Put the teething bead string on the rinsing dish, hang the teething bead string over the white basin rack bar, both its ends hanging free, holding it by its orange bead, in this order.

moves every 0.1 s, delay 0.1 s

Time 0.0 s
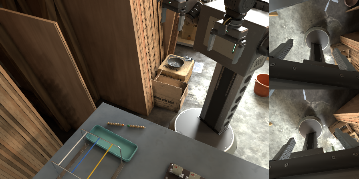C542 R545608488500600500445500583110e526544548 L587611422500600500444500583110e640539385

hold
B503500504
B512500514
B524501530
B536501544
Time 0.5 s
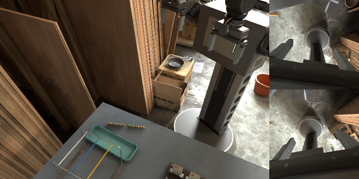C542 R544608485500600499443500582110e524544545 L587611420500600500442500582110e640539384

R497502494e503497501 L498502495 B546502556
Re504496502 B555503565
B560504574
B563504577
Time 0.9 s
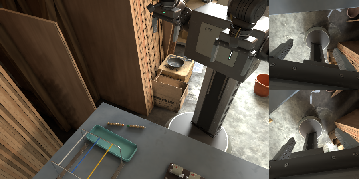C542 R532608455500600500430500571110e506543517 L586611399500600500429500571110e645539374

B563505576
L501500499 B562504574
B556504567
B550503560
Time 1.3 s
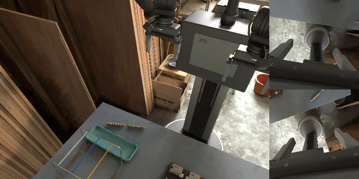C542 R525608416500600500416500554110e486543470 L590612372500600500416500554110e653539361

B541502549
B529501533
L500499503 B516501520
hold
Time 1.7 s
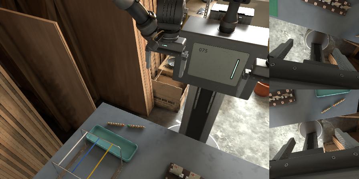C542 R525608392500600500410500543110e479543437 L595612357500600501410500543110e660539354

R500498505e497504496 L499498505
hold
hold
hold
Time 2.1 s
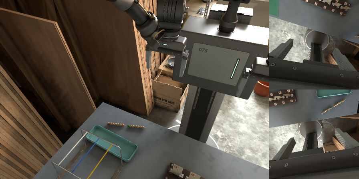C542 R525608393500600500409500542110e478544434 L595611358500600500409500542110e660539353

hold
hold
hold
hold
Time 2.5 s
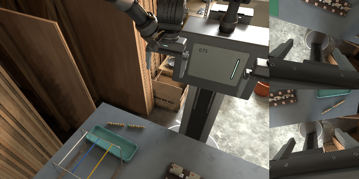C542 R525608392500600500409500542110e478544433 L595611358500600500409500542110e660539353

hold
R493511500500520500460e498496512 B500500500
R487523503500540500460e496494522
R483529505500552500460e489501518
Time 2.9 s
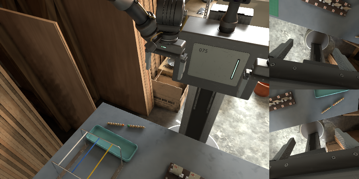C542 R524611392500600500418500557110e478543435 L595611357500600500409500542110e660539353

R482529506500553499460e483511506
R482530504500553499460e480517500
R482531503500553500460
R482530503500553500467
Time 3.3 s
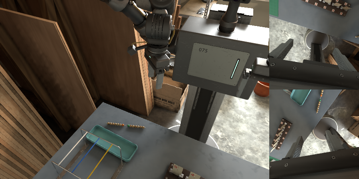C542 R517623394500600500478500597056e472546439 L595611358500600500409500542110e660539353

R482529504500553500500
R482530505500553500500e483518500
R482530504500553500500e485516501
R483530504500554500500
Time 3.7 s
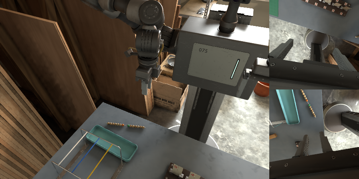C542 R509635396500600501549500587030e465554438 L595611358500600500409500542110e660539353

R483529504500553500500
R483529504500553501500
R482530504500553501500e486519501
R482530504499553500500e488519502
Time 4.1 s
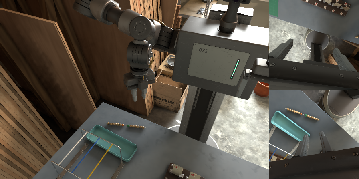C542 R502647397500600501595500530030e459562438 L595611358500600500409500542110e660539353

R482530504499553500500e487519503
R483529504500553500500e487520502
R483530504500553500500e488521502
R483529504500553500500
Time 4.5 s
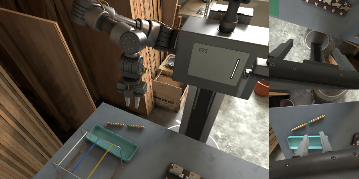C542 R495660399500600500591500458030e453570439 L595611358500600500409500542110e660539353

R482529504500553500500
R482530504500553500500
R482530504500552501500e490521504
R483529504500551501500e491519504
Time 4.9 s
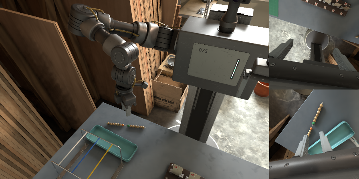C542 R488672400501600500538500408030e448580440 L595611358500600500409500542110e660539354

R485526504500547500500e493517505
R490516502500530500500
R496506501500512500500
hold
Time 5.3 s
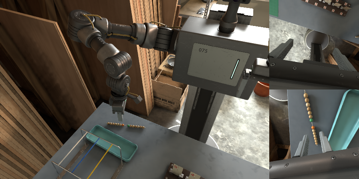C542 R483681401500600500486500401030e445587442 L595611358500600500409500542110e660539353

hold
hold
hold
R502511501
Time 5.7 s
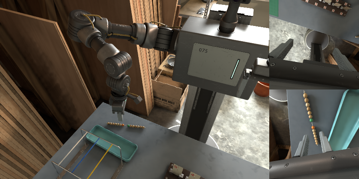C542 R483680402500600500486500401030e445587442 L595611358500600500409500542110e660539354

R504524501
R504533501500501500500
R502532500
R501527501
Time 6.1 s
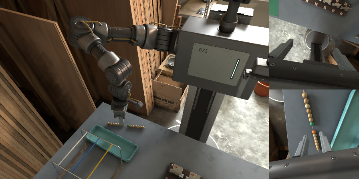C542 R484690402500600501485501401030e444592439 L595611358500600500409500542110e660539354

R501519501499500501500
R501510500
R500503500
hold
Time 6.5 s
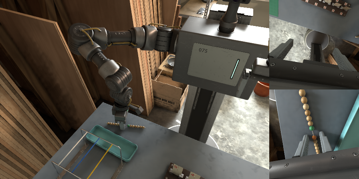C542 R484697402499600500485500401030e444598436 L595611358500600500409500542110e660539354

hold
hold
R500500500500500500470
hold
hold
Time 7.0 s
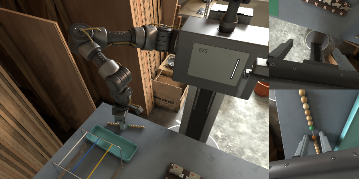C542 R484697402499600500485500401030e444598436 L595611358500600500409500542110e660539354

hold
hold
hold
R502493499500501500500
